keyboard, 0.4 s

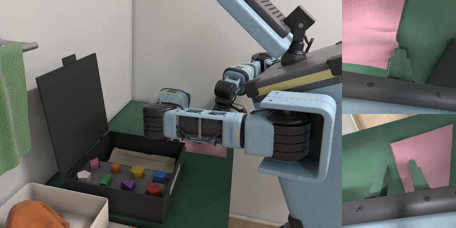R 241 587 1144, -1 100 0, -23 0 -97, 37. L 57 616 1065, 0 100 -1, -22 -1 -98, 0. Base. Camera 629, 2 40 92, 100 -6 0

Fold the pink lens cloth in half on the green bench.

L> a11 w3 e3
